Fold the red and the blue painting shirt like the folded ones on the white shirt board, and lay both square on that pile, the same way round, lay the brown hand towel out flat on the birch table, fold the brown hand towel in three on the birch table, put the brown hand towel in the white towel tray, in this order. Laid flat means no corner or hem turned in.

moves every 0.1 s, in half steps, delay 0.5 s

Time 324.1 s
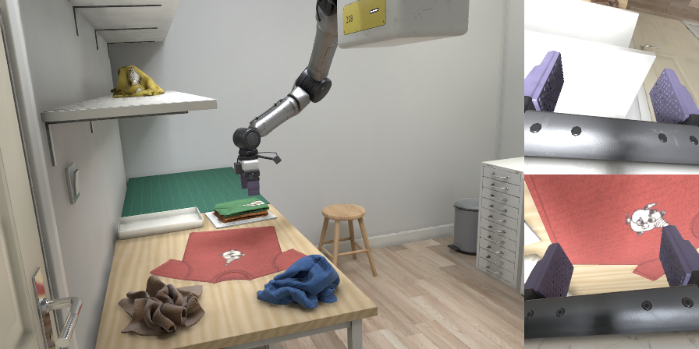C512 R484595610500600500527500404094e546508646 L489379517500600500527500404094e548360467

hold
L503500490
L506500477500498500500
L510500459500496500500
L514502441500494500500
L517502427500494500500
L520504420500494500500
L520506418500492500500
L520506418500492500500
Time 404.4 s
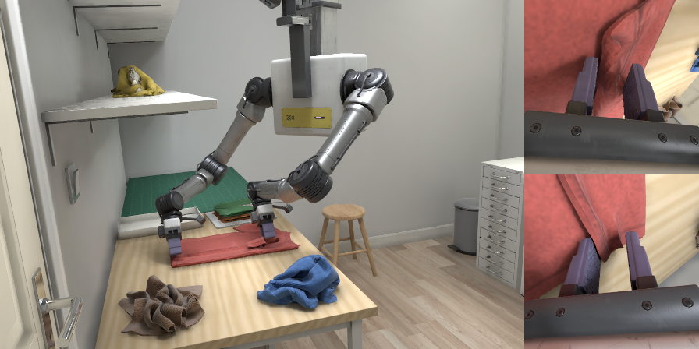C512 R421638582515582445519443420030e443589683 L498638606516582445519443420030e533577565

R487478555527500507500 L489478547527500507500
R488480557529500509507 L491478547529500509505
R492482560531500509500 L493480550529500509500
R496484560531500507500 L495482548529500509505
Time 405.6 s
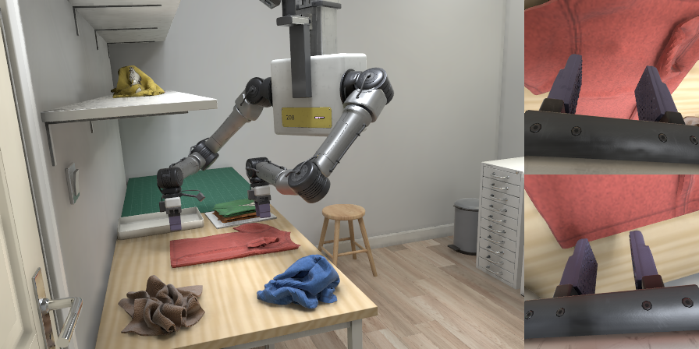C512 R416626614505599484522484404037e432575701 L493625633504599484523483404058e532579569

R500500500
hold
L500500498500500500497
L499500486
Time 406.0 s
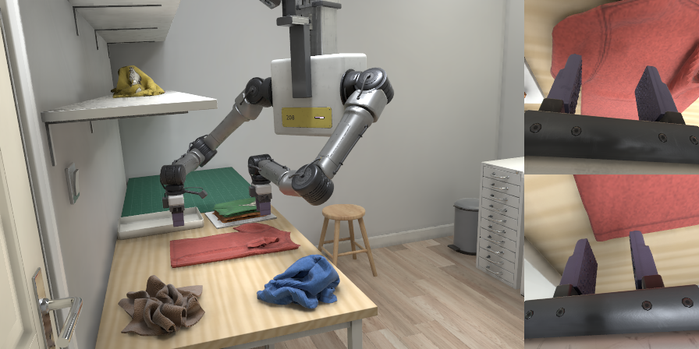C512 R416625623500600499523499403037e430572703 L494623639501600499523499403058e534581569

L501500472
L502502454500500500494
L504502442500500502484
L505502432
L505504426500500500490
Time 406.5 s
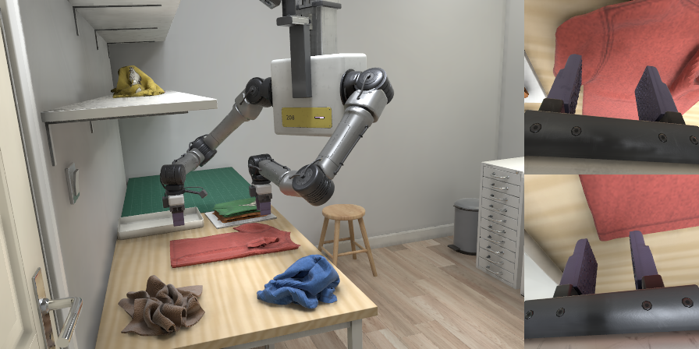C512 R416624623500600500523500403037e430572704 L494623639500600500523500403058e535581569

L505506426e530480445
L505508428500500500490
L505508428
L507508430500500500492
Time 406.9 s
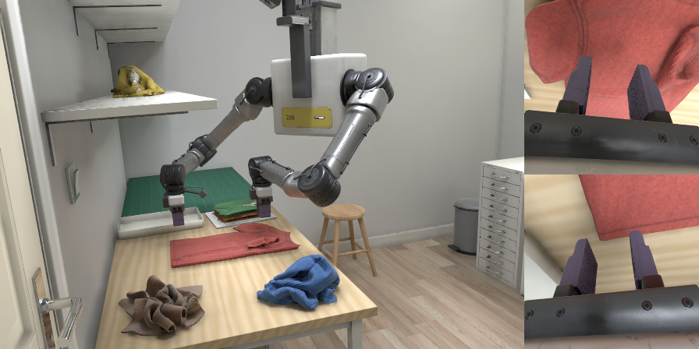C512 R416624623500600500523500403037e430572704 L494623628500600500523500403039e538580562

L507510432
L507514432
L507524428
L509532431
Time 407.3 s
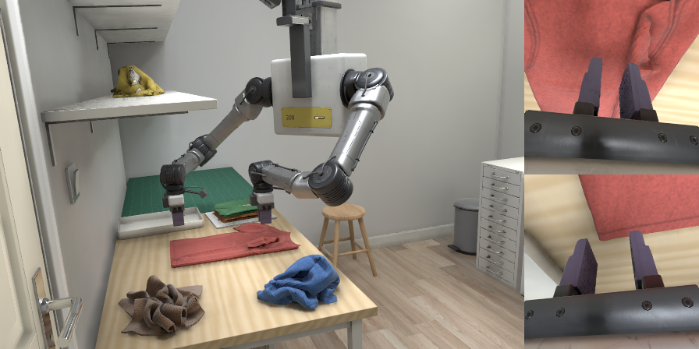C512 R416624623500600500523500403037e430572704 L495625612500600500523500403021e545576549

L505538452
L498542478
L494540497
L495532506e493508509
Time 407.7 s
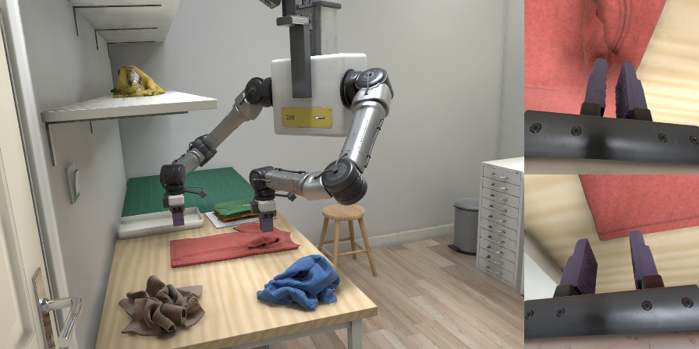C512 R416624623500600500523500403037e430572704 L496628597499600500523500403014e553573540

L498518504
hold
hold
hold
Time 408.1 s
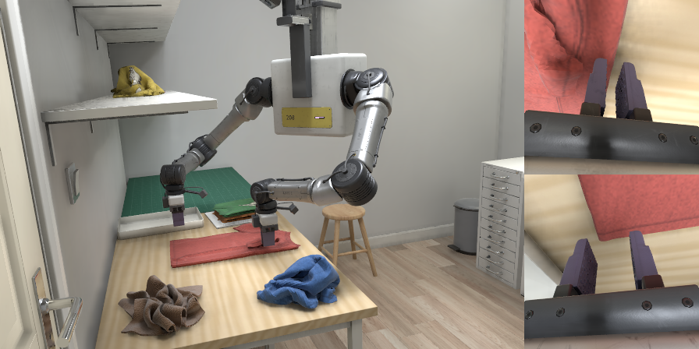C512 R416624623500600500523500403037e430572704 L497636588500600500523500403014e559573537

L499500508
L497502514
L494504522
L493504525
L493504529
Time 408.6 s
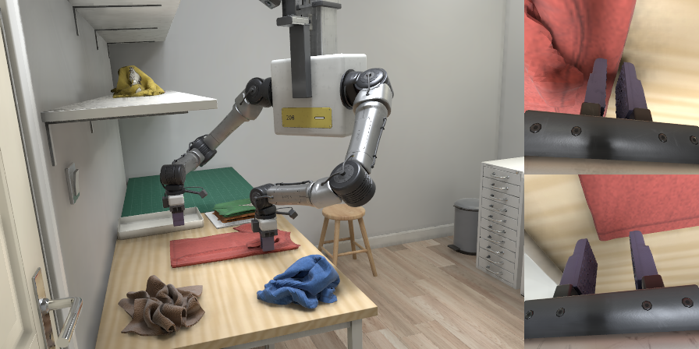C512 R416624623500600500523500403037e430572704 L496640588500600500523500403014e558574539

L493504533
L491504533
L491504533
L491502535
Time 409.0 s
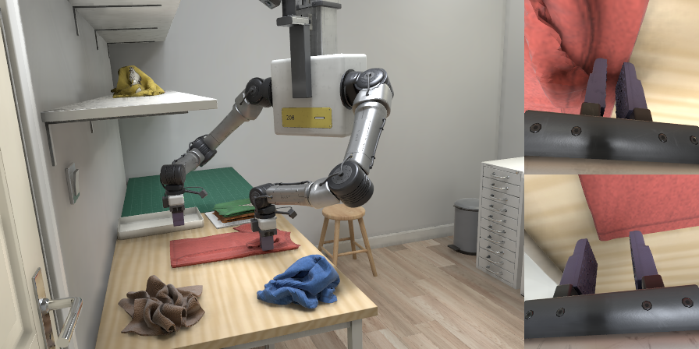C512 R416624623500600500523500403037e430572704 L496640591500600500523500403014e557575540

L491502535
L491502533
L491502533
L491502535
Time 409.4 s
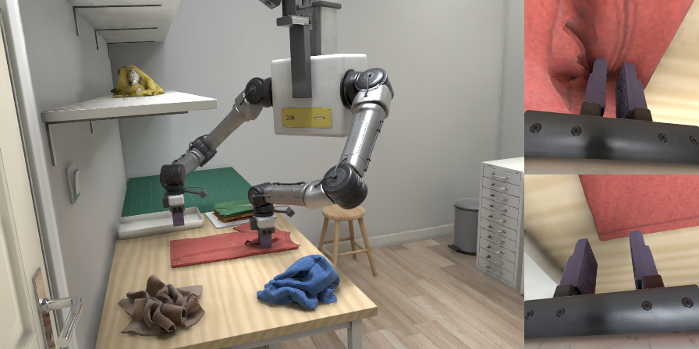C512 R416624623500600500523500403037e430572704 L494641598500600500523500403014e554578545

L490500537
L491500535e478502524
L489502533
L489502531
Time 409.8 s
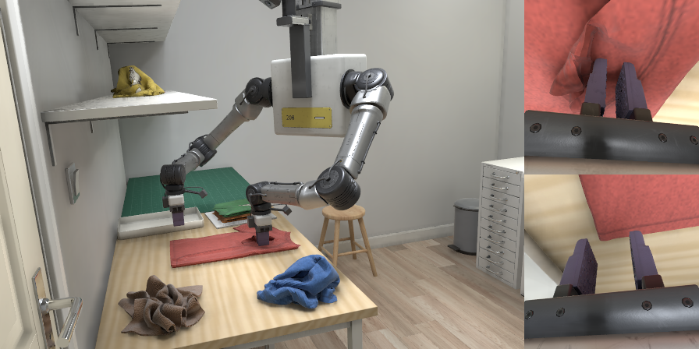C512 R416624623500600500523500403037e430572704 L492641606500600500523500403014e550580550

L493500533
L493496535
L493494533
L497490532
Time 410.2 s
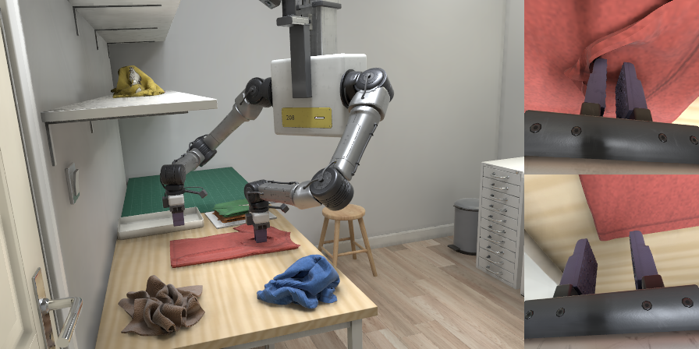C512 R416624623500600500523500403037e430572704 L490642614500600500523500403014e546581555

L499486532500500500505
L501484532
L501484532500500500512
L501484530
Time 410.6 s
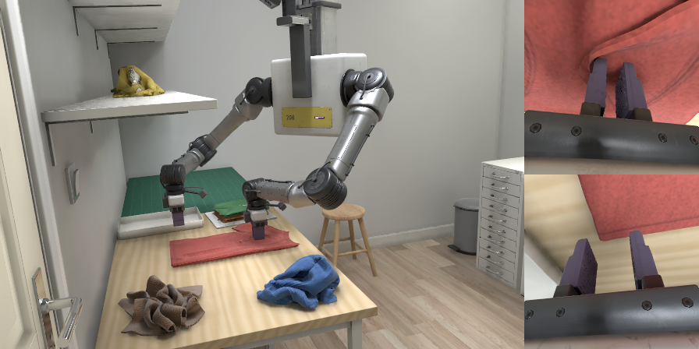C512 R416624623500600500523500403037e430572704 L488641621500600500523500403014e542583561

L499484530500500500506
L501482530
L501480530500500500506
L501478528
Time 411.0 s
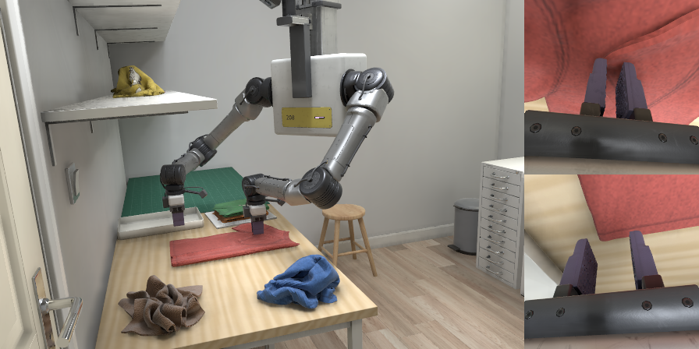C512 R416624623500600500523500403037e430572704 L487639628499600500523500403018e539583566

L503478526500500500505e485494515
L504478524
L504480520500500500503
L502484516
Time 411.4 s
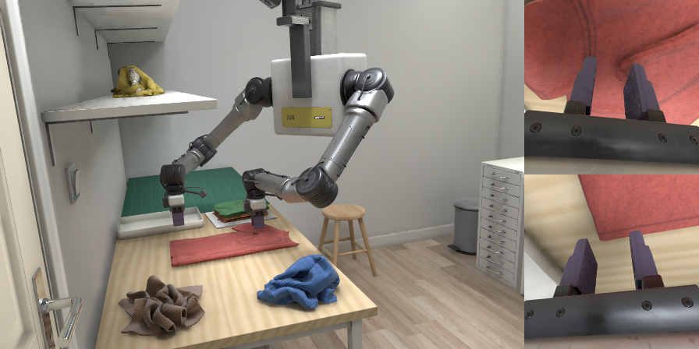C512 R416624623500600500523500403037e430572704 L488635635500600500523500403032e537584570

L503488512
L501494506
hold
hold
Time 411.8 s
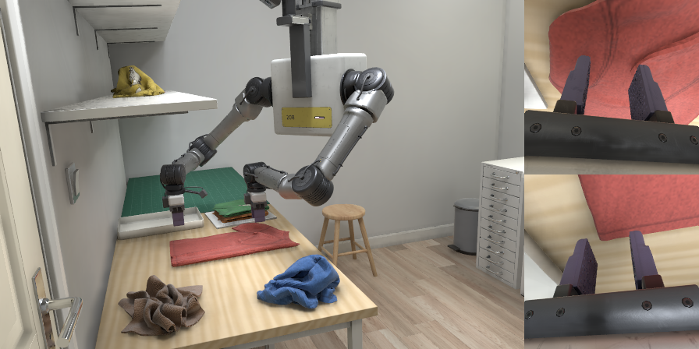C512 R416624623500600500523500403037e430572704 L488630641499600500523500403043e534583573

B499499500
B494492500
B486481500
B479471500
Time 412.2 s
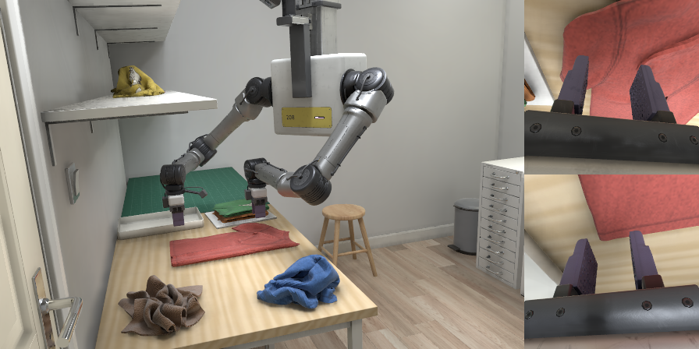C512 R416624623500600500523500403037e430572704 L489627644499600500523500403046e533583575

B477468500
B482475500
B491488500
hold
hold
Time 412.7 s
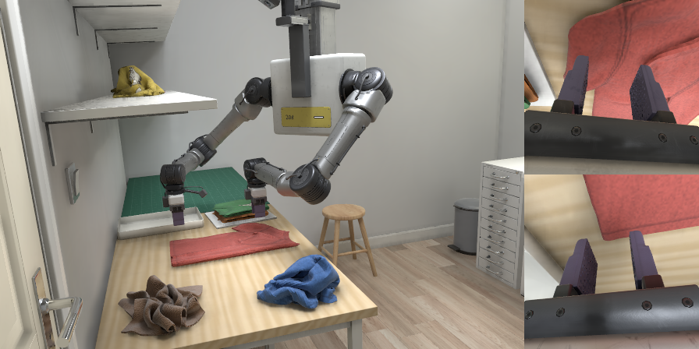C512 R415624627501600500523500403037e429572708 L488628647500600500523500403046e532583579

hold
hold
hold
hold
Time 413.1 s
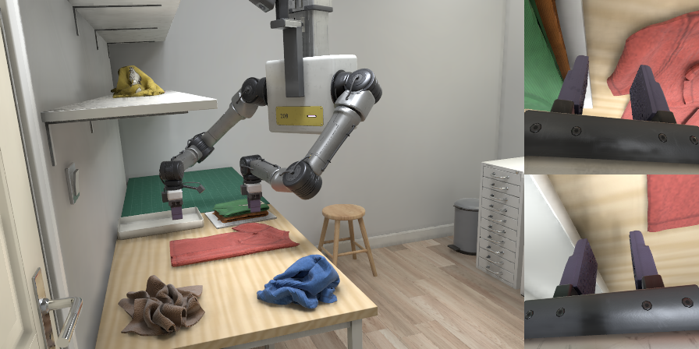C512 R411624642500600500523500403037e426572721 L484627662499600500523500403046e529583592

hold
hold
R499504492 L498502498
R496508480 L497504494
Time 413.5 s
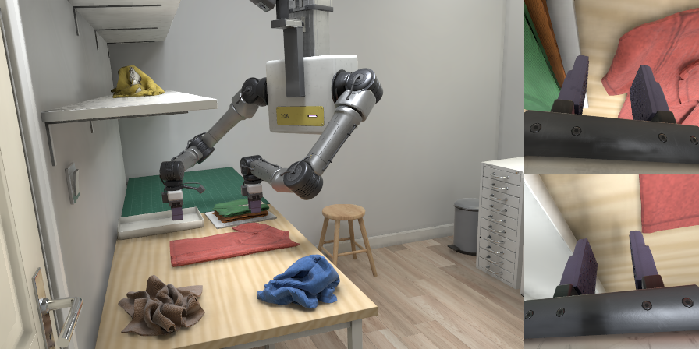C512 R412624640500600500523500403037e426572720 L484627660499600500523500403046e529583591

R495512469 L495506489
R493520465 L493510489
R494526463 L493516489
R495530467 L493522489
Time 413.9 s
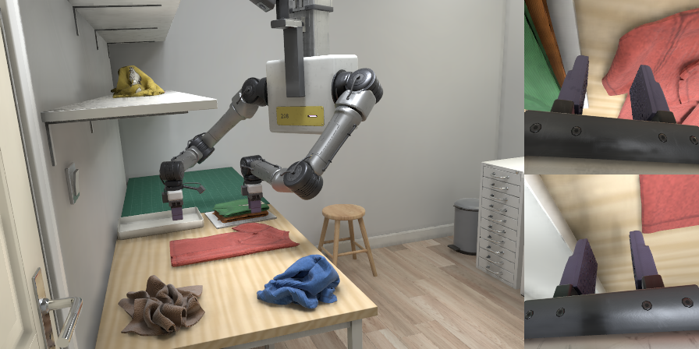C512 R412624640500600500523500403037e426572720 L484627660499600500523500403046e529583591

R494534475500500502500 L493526491
R495538485 L494530495
R497538492 L496532498
R499536494 L498532498
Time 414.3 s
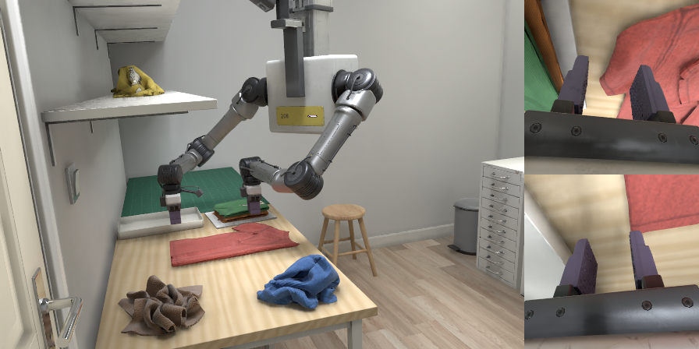C512 R410627634501600500523500403037e426575714 L483629659500600500523500403046e529583591

R498530496 L498528498
R500522498 L498522498
R500512500 L500512500
L500504500500500498500
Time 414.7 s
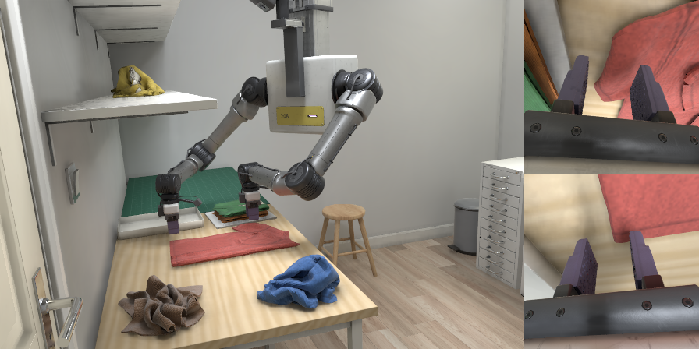C512 R409635629500600500523500403037e428579707 L482635657500600500523500403046e530584591

L500500500
hold
hold
R500502500 L500502500
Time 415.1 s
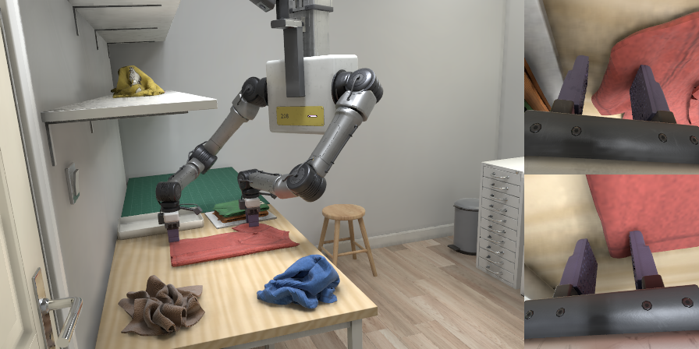C512 R409642628500600500523500403037e430581705 L481641656500600500523500403046e531585592

R500504500 L500504500
R500504500 L500506500
R500504500
L500502500
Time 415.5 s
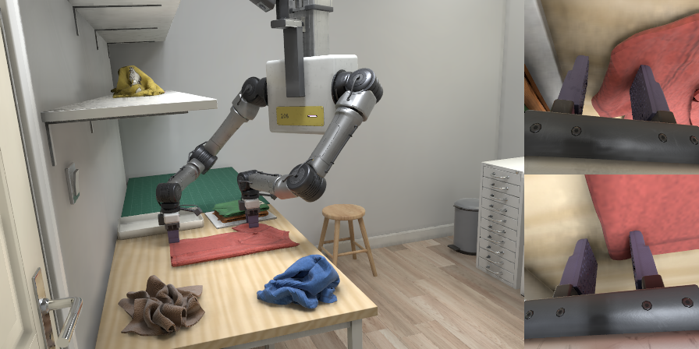C512 R409642628500600500523500403037e430581705 L481641656500600500523500403046e531585592

R500504500500500500496 L500502500500500500494
R500506498 L500502498
R502506496500500500491 L502502496500500500488
R502506496 L503502494
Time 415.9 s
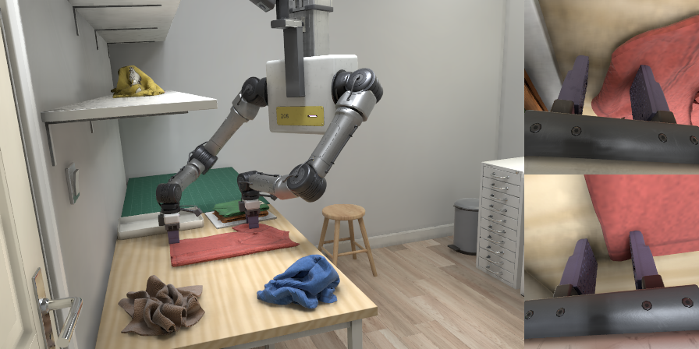C512 R409643628500600500523500403037e430581705 L481642656500600500523500403046e532585593

R502506496500500500493 L503502494500500500483
R502506498 L502500496
R502506498502500500495 L503500494500500500494
R504506496 L503504494
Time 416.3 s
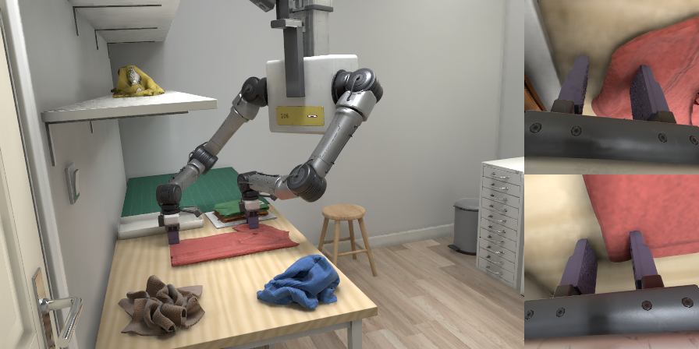C512 R409643627500600500523500403035e430582705 L481643656500600500523500403046e532585593

R504506496502500500495 L503504494500500500494
R504506496 L503504494
R504506496500500500496 L503504494500500500494
R505506494 L505504492
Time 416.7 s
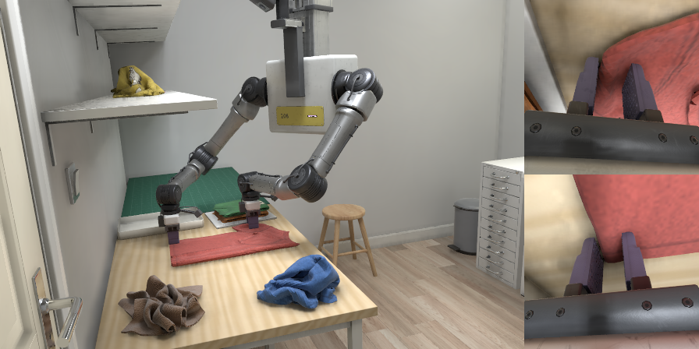C512 R409643626500600499523499403020e431582704 L482643655500600500523500403025e532586592

R504506496500500498497 L505504494500500500496
R504506496 L505504492
R504506496502500500495 L505504494
R504508496 L503504492
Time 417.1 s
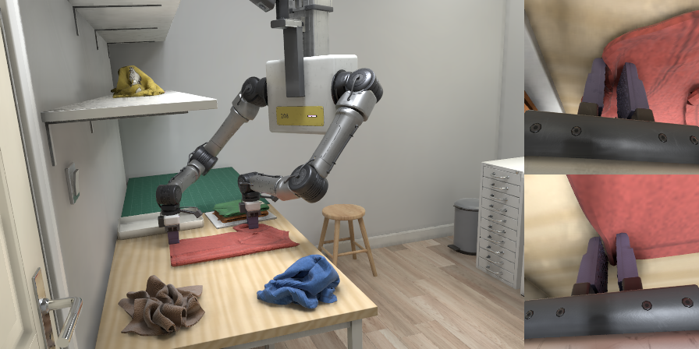C512 R409643625499600500523500403010e431582703 L482643654500600500523500403013e533586591

R505508494 L503504490
R504506496
hold
hold
